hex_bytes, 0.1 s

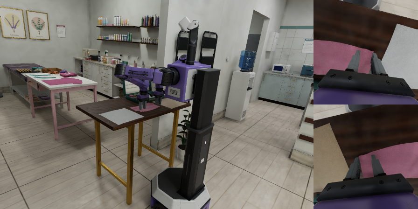R 52 542 1708, 0 100 0, -68 0 -73, 35. L -84 543 1557, 0 100 0, -68 0 -73, 34. Base. Camera 579, 2 31 95, 100 -7 0

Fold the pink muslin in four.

8027FF833800800800A1D8017FF82F800800800A2B800800800
